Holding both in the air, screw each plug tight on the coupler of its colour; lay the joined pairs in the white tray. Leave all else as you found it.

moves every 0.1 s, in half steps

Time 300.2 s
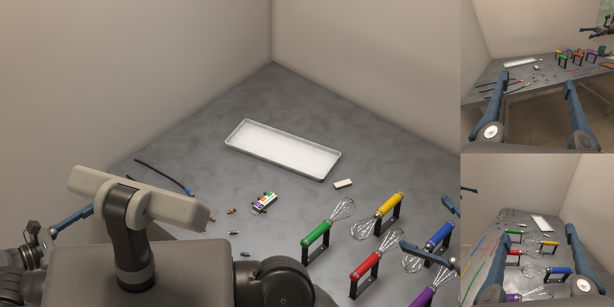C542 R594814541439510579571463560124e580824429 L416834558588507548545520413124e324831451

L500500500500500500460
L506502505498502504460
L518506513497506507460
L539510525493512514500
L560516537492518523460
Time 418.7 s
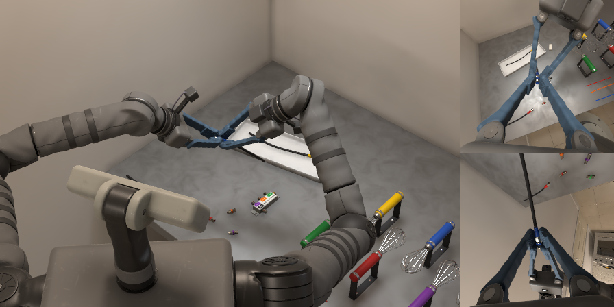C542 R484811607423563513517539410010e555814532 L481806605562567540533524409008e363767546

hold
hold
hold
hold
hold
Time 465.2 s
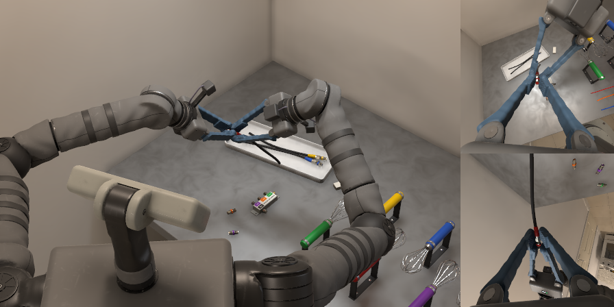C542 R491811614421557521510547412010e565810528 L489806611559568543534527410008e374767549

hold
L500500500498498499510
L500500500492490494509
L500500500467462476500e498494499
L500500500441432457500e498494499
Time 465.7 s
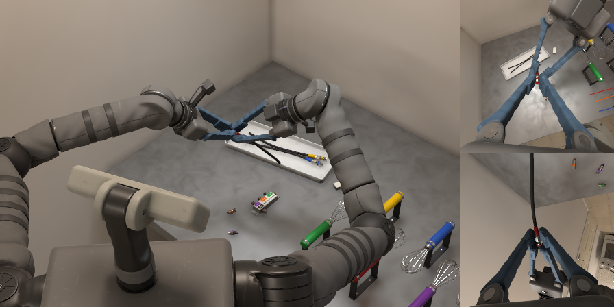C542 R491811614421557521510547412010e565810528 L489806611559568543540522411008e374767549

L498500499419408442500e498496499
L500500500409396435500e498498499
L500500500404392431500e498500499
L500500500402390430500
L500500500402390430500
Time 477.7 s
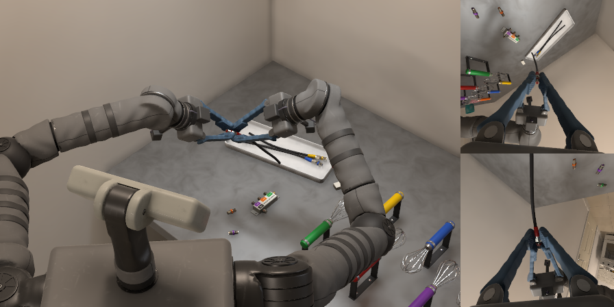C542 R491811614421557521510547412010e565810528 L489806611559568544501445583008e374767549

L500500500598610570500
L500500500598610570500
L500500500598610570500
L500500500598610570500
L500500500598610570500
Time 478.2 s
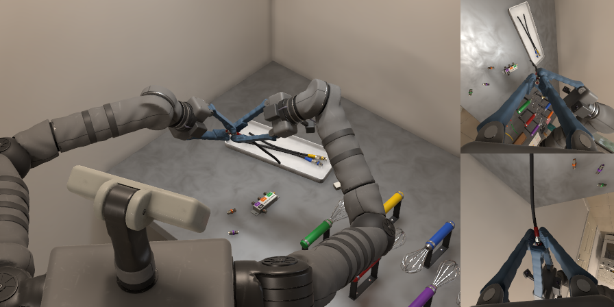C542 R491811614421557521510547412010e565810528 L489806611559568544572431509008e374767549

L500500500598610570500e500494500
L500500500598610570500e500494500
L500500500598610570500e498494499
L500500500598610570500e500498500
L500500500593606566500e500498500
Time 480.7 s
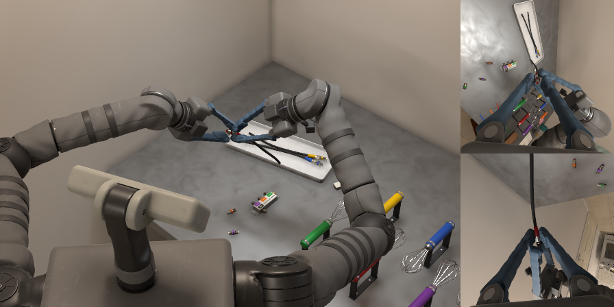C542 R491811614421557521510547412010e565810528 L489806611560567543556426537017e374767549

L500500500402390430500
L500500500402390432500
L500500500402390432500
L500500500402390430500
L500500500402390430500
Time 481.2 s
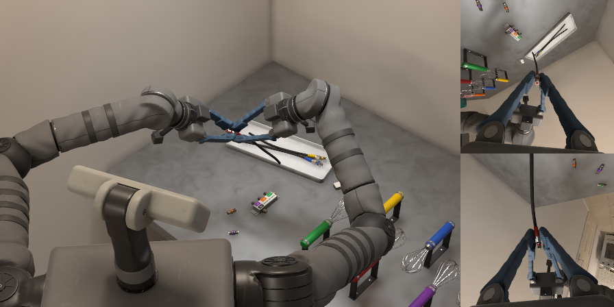C542 R491811614421557521510547412010e565810528 L489806611559568543476463590017e374767549

L500500500402390430500
L500500500402390430500e500494500
L500500500402390430500
L500500500402390430500
L500500500402390430500
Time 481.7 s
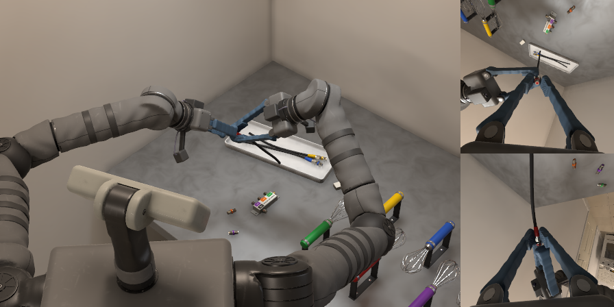C542 R491811614421557521510547412010e565810528 L489806611559568544421539547017e374767549

L500500500402390430500
L500500500402390430500
L500500500402390430500
L500500500402390430500
L500500500406394432500
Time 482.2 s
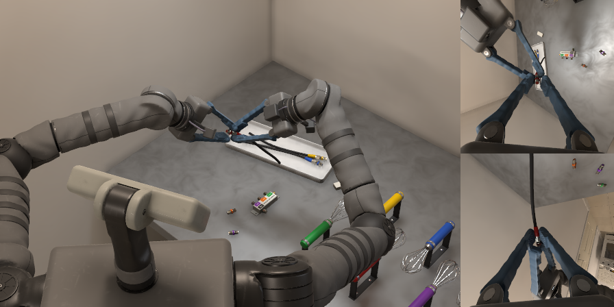C542 R491811614421557521510547412010e565810528 L489806611559568543450573454017e374768549

L500500500431422450500e498496499
L500500500459454470500
hold
hold
hold
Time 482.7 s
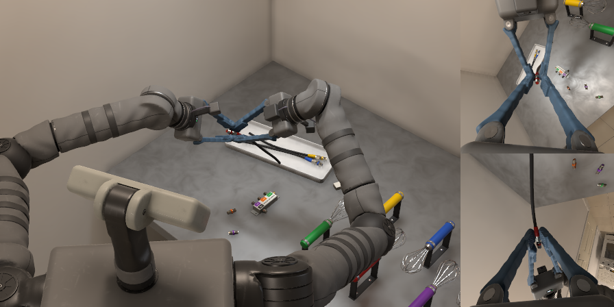C542 R491811614421557521510547412010e565810528 L489806611560568543488561422017e374768549

hold
hold
L500500500503502504483
L500500500510510507500
L500500500533538524500
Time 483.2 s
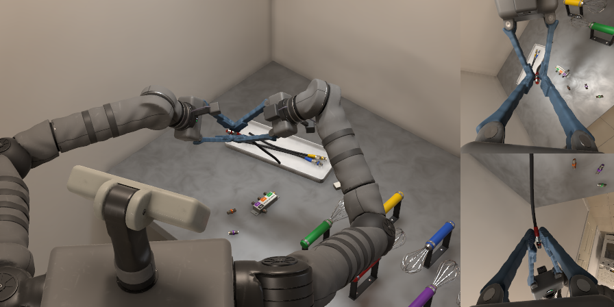C542 R491811614421557521510547412010e565810528 L489806611559568544486562423017e374767549

L500500500559568543500
L500500500581592558500
L500500500591604565500
L500500500596608569500
L500500500598610570500
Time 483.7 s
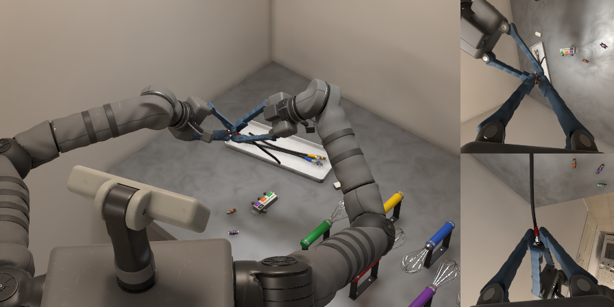C542 R491811614421557521510547412010e565810528 L489806611560568543433572480008e374768549

L500500500598610570500
L500500500598610570500
L500500500598610570500e500492500
L500500500598610570500
L500500500598610570500
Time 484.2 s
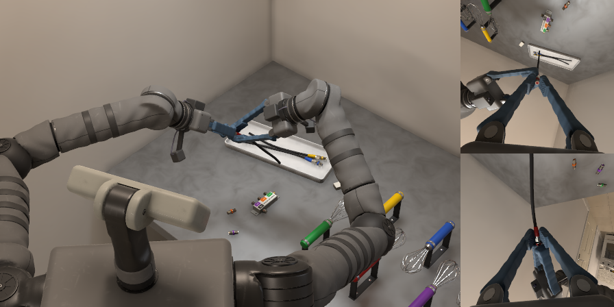C542 R491811614421557521510547412010e565810528 L489806611560568543430518569008e374768549

L500500500598610570500
L500500500598610570500
L500500500598610570500
L500500500598610570500
L500500500598610570500
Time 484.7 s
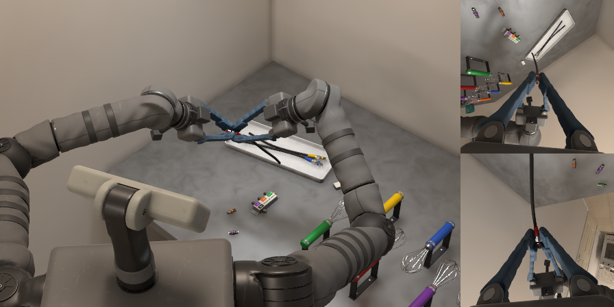C542 R491811614421557521510547412010e565810528 L489806611559568543501445584008e374768549

L500500500598610570500e498494499
L500500500598610570500e498492499
L500500500598610570500
L500500500598610570500
L500500500598612570500
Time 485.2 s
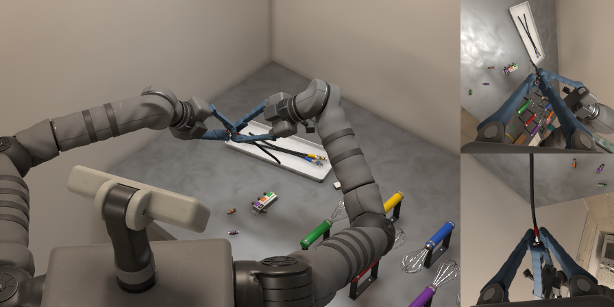C542 R491811614421557521510547412010e565810528 L489806611559568543572431510008e374767549

L500500500598612570500
L500500500598612570500
L500500500598610568500
L500500500598610568500e498496499
L500500500593606566500
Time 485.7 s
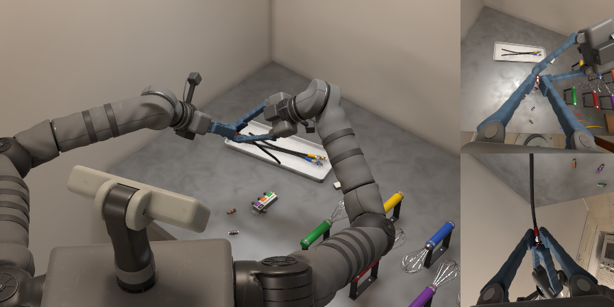C542 R491811614421557521510547412010e565810528 L489806611560568543565491425008e374767549

L500500500569578550500
hold
L500500500518520513500
hold
hold
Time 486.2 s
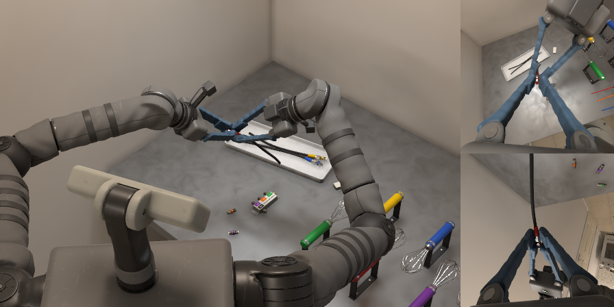C542 R491811614421557521510547412010e565810528 L489806611559568544534527410008e374766549

hold
hold
L500500500496498498510
L500500500490490493509
L500500500467464476500
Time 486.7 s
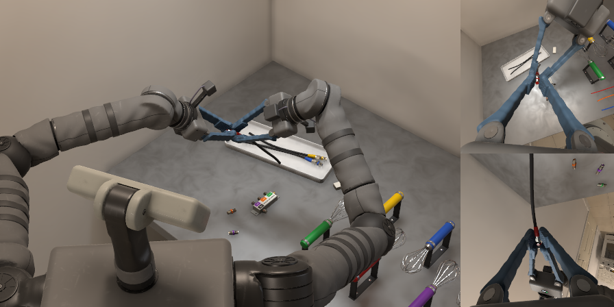C542 R491811614421557521510547412010e565810528 L489806611560568543535526410015e374766549

L500500500443434458500
L500500500423410444500
L500500500412400437500
L500500500407396434500
L500500500407394434500
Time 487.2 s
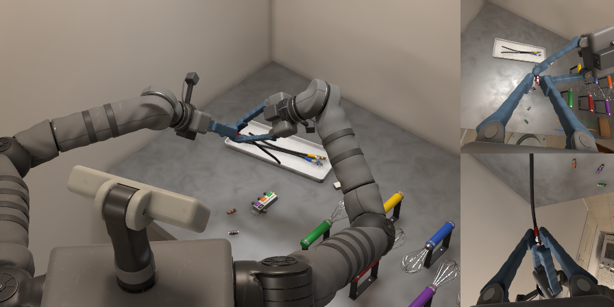C542 R491811614421557521510547412010e565810528 L489807611560567543576470442017e374767549

L500500500405394434500
L500500500406394432500e500496500
L500500500406394432500
L498500499406394432500
L500498500405394434500
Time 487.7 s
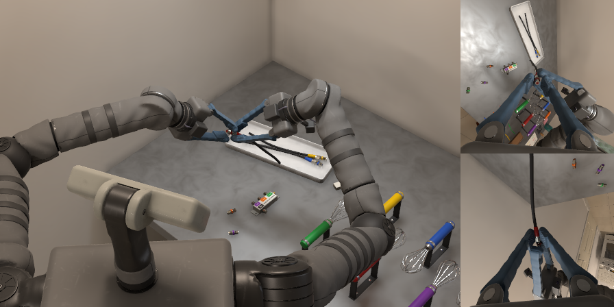C542 R491811614421557521510547412010e565810528 L489806611560567544560426531017e374767549

L500500500405394434500
L500500500405394434500
L500500500405394434500
L500500500405394434500
L500500500405394434500
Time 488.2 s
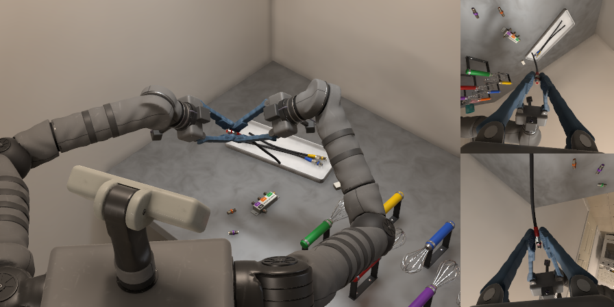C542 R491811614421557521510547412010e565810528 L489806611560568543484457589017e374768549

L500500500407394434500
L500500500408394433500
L500500500408394433500e500496500
L500500500406394432500
L500500500406394432500
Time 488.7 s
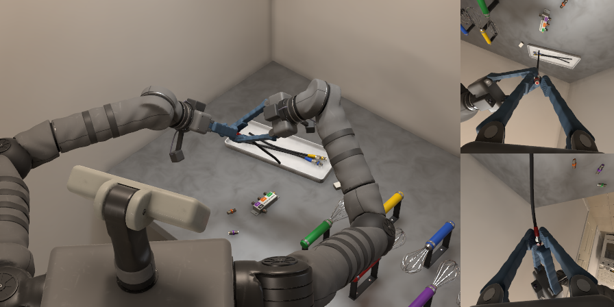C542 R491811614421557521510547412010e565810528 L489806611559568544424530558017e374768549

L500500500409398435500
L500500500433424453500
L500500500460456472500
hold
hold
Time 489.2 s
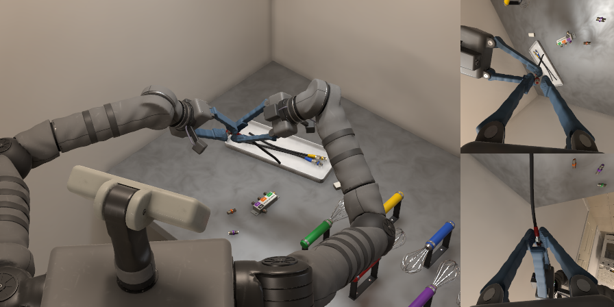C542 R491811614421557521510547412010e565810528 L489806611559568543425566500017e374768549

hold
hold
hold
L500500500504502502483
L500500500510510507500
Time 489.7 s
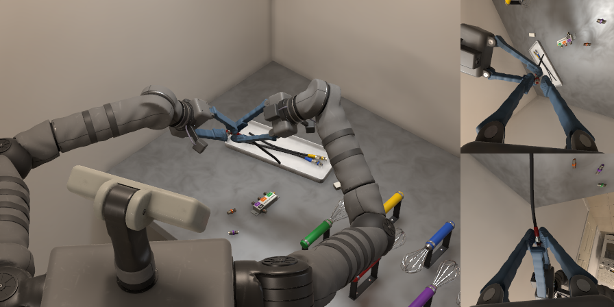C542 R491811614421557521510547412010e565810528 L489806611559568543425566500017e374768549

L500500500531536523500
L500500500557566542500
L500500500577588556500
L500500500588600563500
L500500500591604565500e498494499
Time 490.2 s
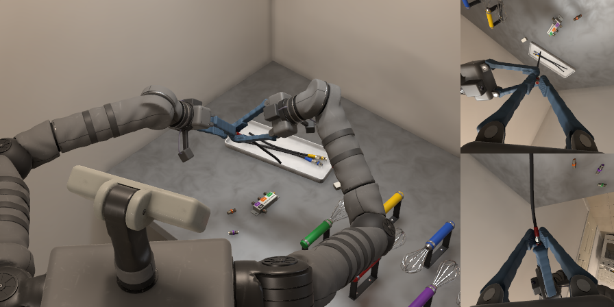C542 R491811614421557521510547412010e565810528 L489806611559568544421536550008e374768549

L500500500593606566500
L500500500595606566500
L500500500594606568500
L500500500594606568500
L500500500594606568500
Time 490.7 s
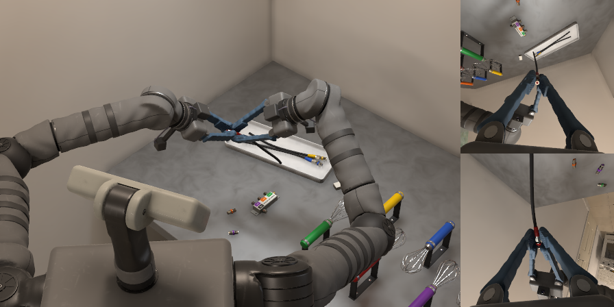C542 R491811614421557521510547412010e565810528 L489806611559568544476463590008e374767549

L500500500594606568500
L500500500594606568500
L500500500594606568500
L500500500595606566500e498494499
L500500500595606566500
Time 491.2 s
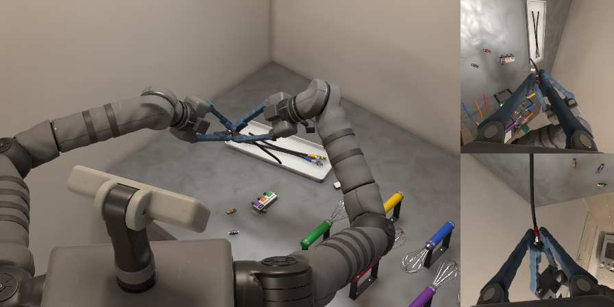C542 R491811614421557521510547412010e565810528 L489806611559568544554426540008e374767549

L500500500594606568500
L500500500594606568500
L500500500594606568500
L500500500594606568500
L500500500594606568500
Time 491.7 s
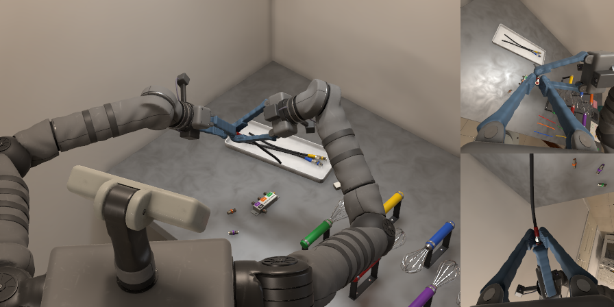C542 R491811614421557521510547412010e565810528 L489806611559568544579463450008e374767549

L500502500594608568500
L500502500589602564500
L500502500566576548500
L500500500
L500500500516520512500
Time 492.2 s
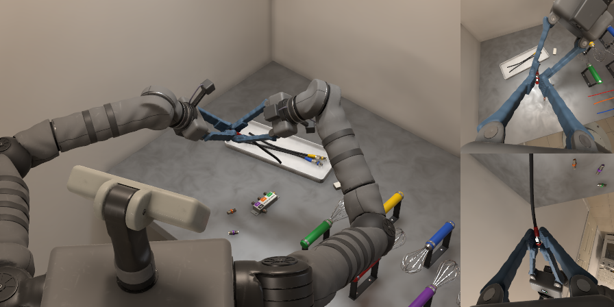C542 R491811614421557521510547412010e565810528 L489807611559568543538524411008e374767549

hold
hold
hold
hold
hold
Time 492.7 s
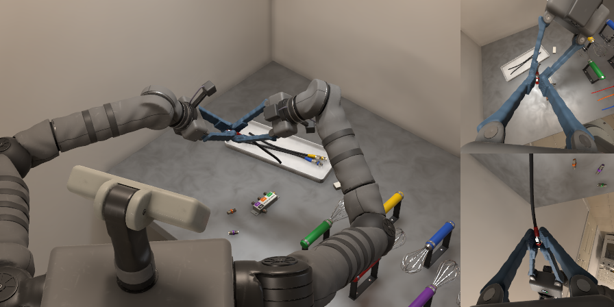C542 R491811614421557521510547412010e565810528 L489807611560568543534527410008e374767549

hold
hold
hold
hold
hold
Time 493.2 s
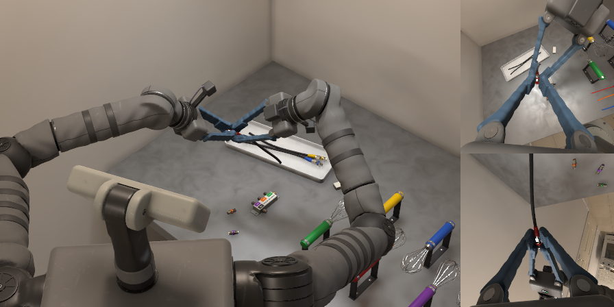C542 R491811614421557521510547412010e565810528 L489807611560568543534527410008e374767549

hold
hold
hold
hold
hold
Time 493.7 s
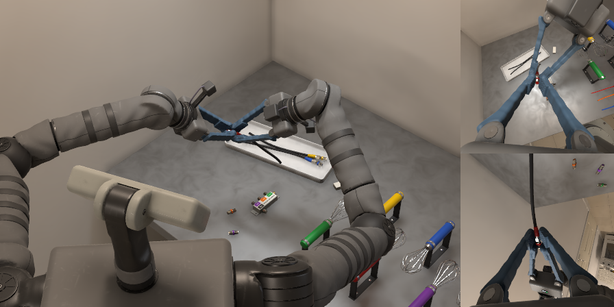C542 R491811614421557521510547412010e565810528 L489807611560568543534527410008e374767549

hold
hold
hold
hold
hold
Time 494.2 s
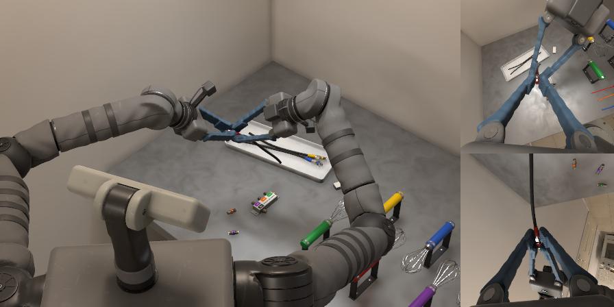C542 R491811614421557521510547412010e565810528 L489807611560568543534527410008e374767549

hold
hold
hold
hold
hold
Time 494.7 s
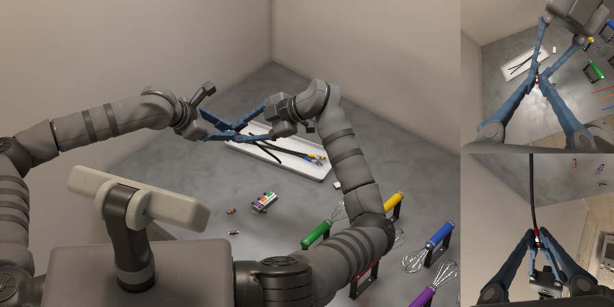C542 R491811614421557521510547412010e565810528 L489807611560568543534527410008e374767549

hold
hold
hold
hold
hold
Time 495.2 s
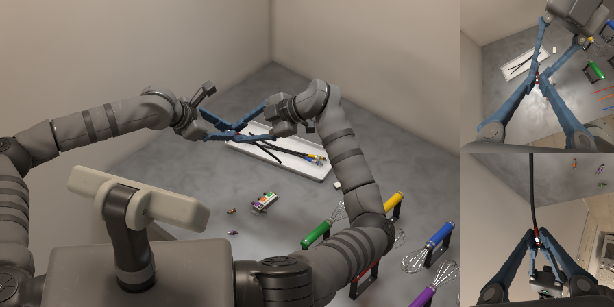C542 R491811614421557521510547412010e565810528 L489807611560568543534527410008e374767549

hold
hold
hold
hold
hold
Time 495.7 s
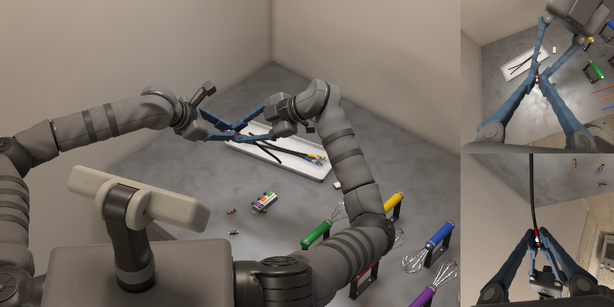C542 R491811614421557521510547412010e565810528 L489807611560568543534527410008e374767549

hold
hold
hold
hold
hold
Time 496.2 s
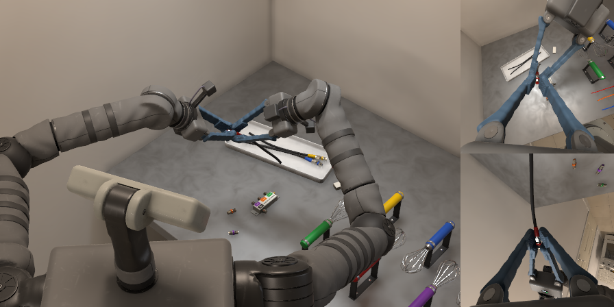C542 R491811614421557521510547412010e565810528 L489807611560568543534527410008e374767549

hold
hold
hold
hold
hold
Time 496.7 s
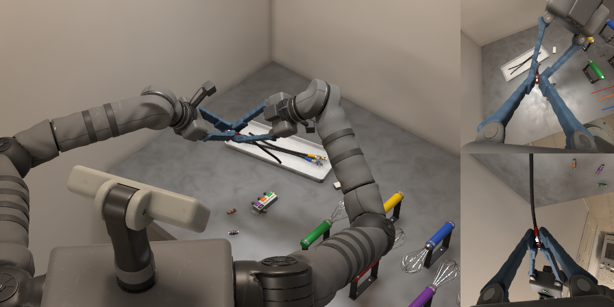C542 R491811614421557521510547412010e565810528 L489807611560568543534527410008e374767549

hold
hold
hold
hold
hold
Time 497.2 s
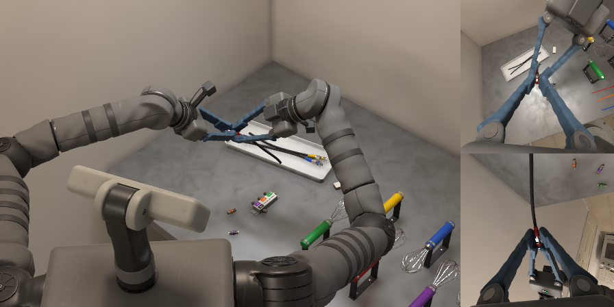C542 R491811614421557521510547412010e565810528 L489807611560568543534527410008e374767549

hold
hold
hold
hold
L500500500500500500514
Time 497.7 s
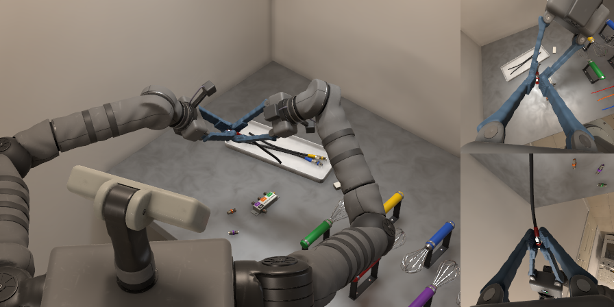C542 R491811614421557521510547412010e565810528 L489807611560568543534527410008e374767549

hold
hold
hold
hold
hold
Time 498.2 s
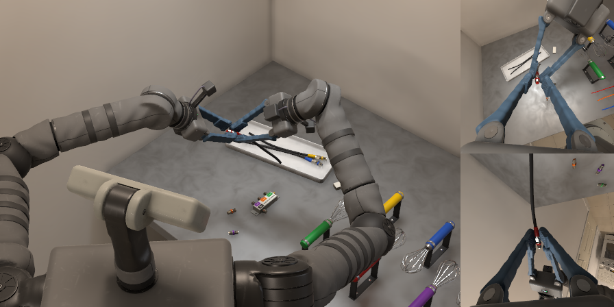C542 R491811614421557521510547412010e565810528 L489807611560568543534527410022e374767549

L499496497
L490488493
L479476484
L464458474
R502502501504498497500 L453444465
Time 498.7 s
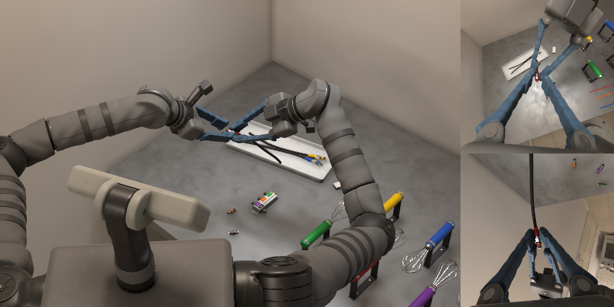C542 R491811614421557521510547412010e565810528 L487804609560568543534527410022e371765548

R509506504513494491500 L444434460
R522512510527486480500 L445438461e440454476
R537520520547474465500 L455450468
R553528527563462450500 L469466477
R565538535576450436500 L484480486
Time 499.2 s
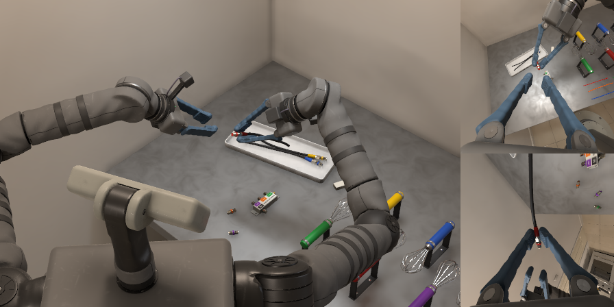C542 R496814616427564525528561426010e568807528 L477793602560567544534528410022e361758544

R576546540581440425500 L492492494
R582552543581432416500
R584554546577426410500
R584558546570420407500e514460504
R584560546562416405500
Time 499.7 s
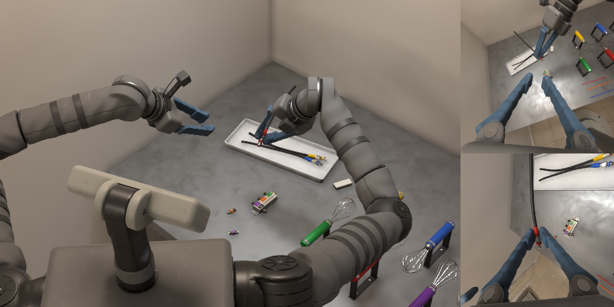C542 R511824625452580537582555486010e573797528 L476792601560568543534527410022e360757543

R586564547554414404500
R588568548547412400500
R587574550537410398500
R586584551529410396500
R585596555520410397500
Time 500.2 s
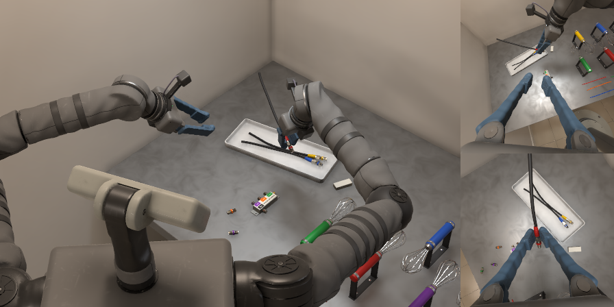C542 R527837634485588544587491548010e572791530 L476792601560568543534527410022e360757544

R581606553512416404500
R569608550505430418500
R553602542502448439500
R533584533500468462500
R518564522499484479500
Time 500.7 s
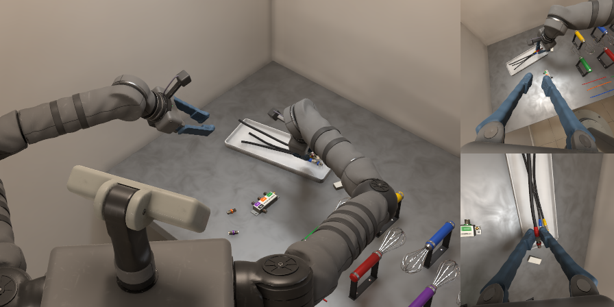C542 R540857643510587547543453577010e565793535 L476792601559568543534527410022e360757544

R507538512500492491500
hold
hold
hold
hold
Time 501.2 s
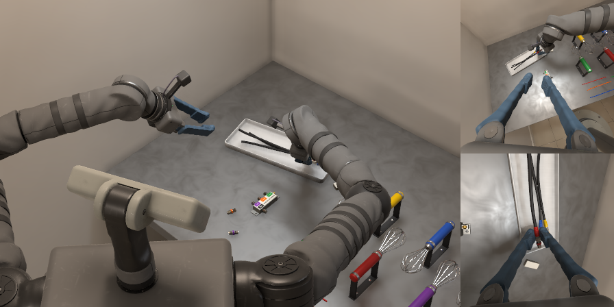C542 R541862645512587548538452579010e563795536 L476792601560568543534527410022e360757543

hold
hold
hold
hold
hold
